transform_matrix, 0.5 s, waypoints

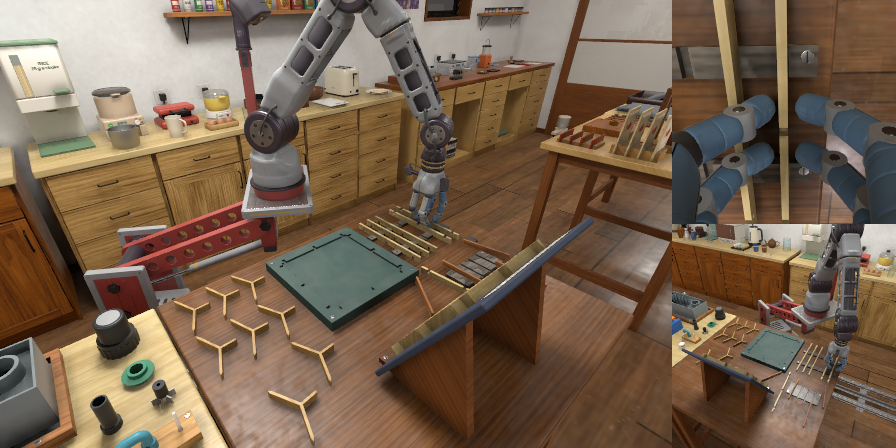R 712 -219 824, -1 1 -100, 85 53 0, 13, tips 18 -13 147, 18 16 146, -18 16 146, -18 -15 146. Base. Camera 356 -1079 1335, 10 86 -50, 99 -13 -2
matrix: -0.533 0.846 -0.008 0.712 0.846 0.533 0.006 -0.219 0.009 -0.003 -1.000 0.824; gripper: 0.013; thumb: 0.018 -0.013 0.147; index: 0.018 0.016 0.146; middle: -0.018 0.016 0.146; ring: -0.018 -0.015 0.146
base: 0.000 0.000 0.000

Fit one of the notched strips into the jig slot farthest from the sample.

matrix: -0.533 0.846 -0.007 0.712 0.846 0.533 0.006 -0.219 0.009 -0.003 -1.000 0.822; gripper: 0.000; thumb: 0.018 -0.010 0.147; index: 0.018 0.007 0.146; middle: -0.018 0.008 0.146; ring: -0.018 -0.008 0.146
